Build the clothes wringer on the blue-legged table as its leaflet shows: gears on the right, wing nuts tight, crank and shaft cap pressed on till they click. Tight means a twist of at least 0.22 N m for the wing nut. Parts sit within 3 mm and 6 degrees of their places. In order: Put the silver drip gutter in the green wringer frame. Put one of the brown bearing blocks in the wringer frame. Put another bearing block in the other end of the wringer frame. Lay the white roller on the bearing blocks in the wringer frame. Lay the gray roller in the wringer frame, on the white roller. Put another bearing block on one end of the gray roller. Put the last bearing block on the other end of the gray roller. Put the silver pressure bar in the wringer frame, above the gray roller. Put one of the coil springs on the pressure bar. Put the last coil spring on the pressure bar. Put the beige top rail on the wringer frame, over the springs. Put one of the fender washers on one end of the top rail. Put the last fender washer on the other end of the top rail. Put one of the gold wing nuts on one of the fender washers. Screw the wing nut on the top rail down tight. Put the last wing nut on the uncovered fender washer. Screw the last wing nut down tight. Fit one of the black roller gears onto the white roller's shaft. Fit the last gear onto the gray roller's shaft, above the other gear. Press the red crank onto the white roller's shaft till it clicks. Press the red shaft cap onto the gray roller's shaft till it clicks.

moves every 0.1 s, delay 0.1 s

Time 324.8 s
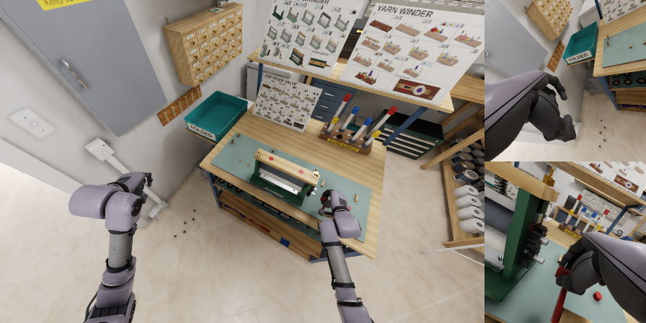C555 R599688324496593536547469583016t515530624i522561625m505561625r488542556l472540551e579653205 L411640312497600504513504401018t516476608i523431610m505456574r489460566l473462560e414647225 E500555

hold
R499500501
hold
hold
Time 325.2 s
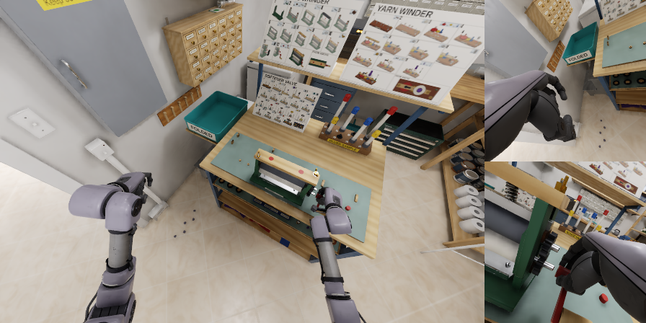C555 R596688326497593537549469582016t515530624i522561625m505561625r488542556l472540551e572654208 L411640312497600504513504401018t516476608i523431610m505456574r489460566l473462560e413647225 E500555

R500500501498499502500
R500500501497499504500
R500499502496499505500
R499499501496499505500
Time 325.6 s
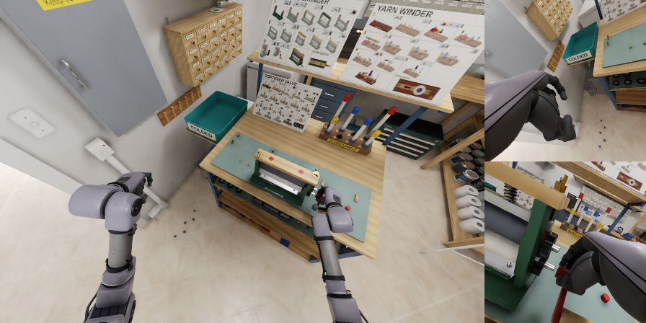C555 R595688327493594535549473583016t515530624i522561625m505561625r488542556l472540551e573654209 L411640312497600504513504401018t516476608i523431610m505456574r489460566l473462560e413647225 E500555

R497499502
R495499503
R494500504
R495500503
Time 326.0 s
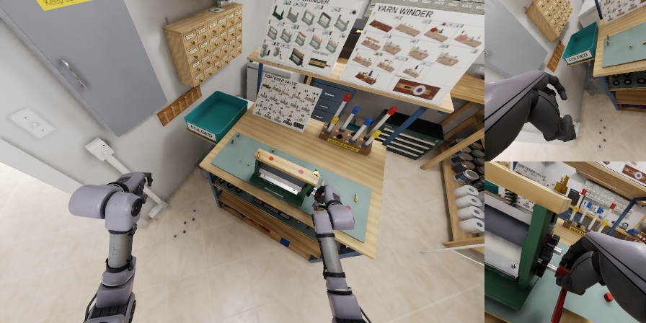C555 R594688328490594532549477584016t515530624i522561625m505561625r488542556l472540551e573654211 L411640312497600504513504401018t516476608i523431610m505456574r489460566l473462560e413647225 E500555

R497500502
hold
hold
hold
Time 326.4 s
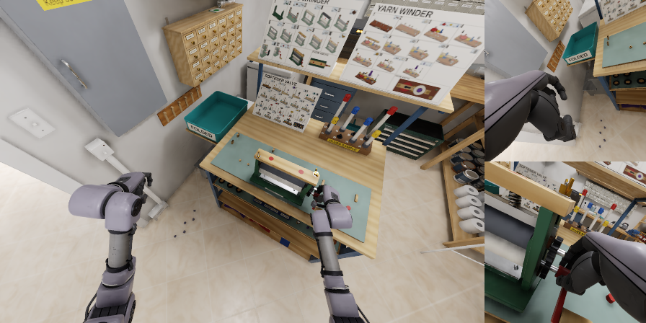C555 R593688328490594532549477584016t515530624i522561625m505561625r488542556l472540551e572654212 L411640312497600504513504401018t516476608i523431610m505456574r489460566l473462560e413647225 E500555

R494500503
R490500506
R492500505
R497500502
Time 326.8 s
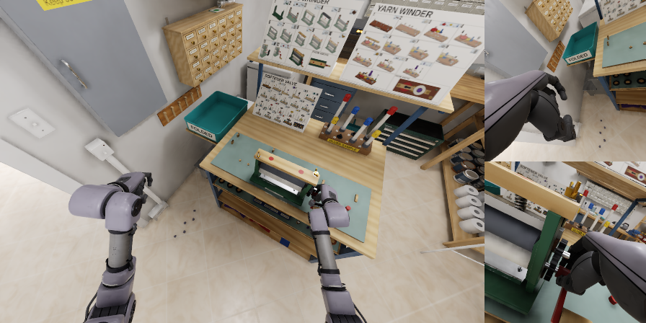C555 R590688330490594532549477584016t515530624i522561625m505561625r488542556l472540551e570654213 L411640312497600504513504401018t516476608i523431610m505456574r489460566l473462560e413647225 E500555

hold
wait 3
Rt503522493i499491497m500488495
Rt500499500i500499500m500499500
Ri500501500m500501500
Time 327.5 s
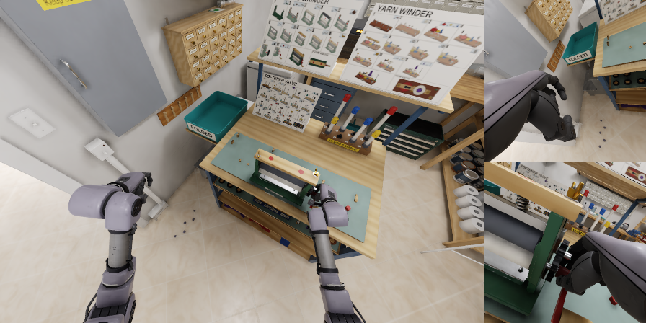C555 R590688330490594532549477584017t515529624i522561625m505561626r488542556l472540551e569654214 L411640312497600504513504401018t516476608i523431610m505456574r489460566l473462560e413647225 E500555

hold
Rt500501500i500501500m500501500
Ri500501500m500501500
Rt500496500i500505500m500505500
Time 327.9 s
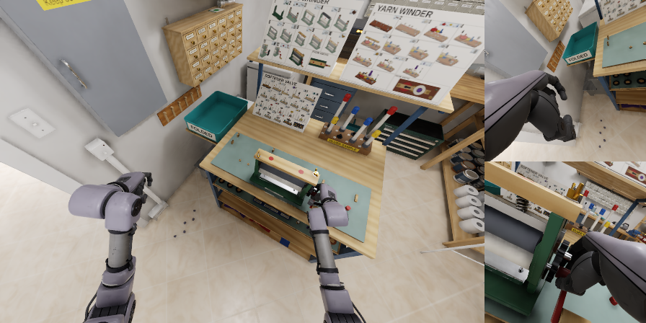C555 R590688330490594532549477584022t514527625i522563625m505563626r488542556l472540551e569654214 L411640312497600504513504401018t516476608i523431610m505456574r489460566l473462560e413647225 E500555

Rt501493499i501510500m500509499r500499504l500499504
Rt501495499m500507499r500499505l501498506
Rt500499500i500503500m500503500r500499505l500498506
Rr500499505l500499504
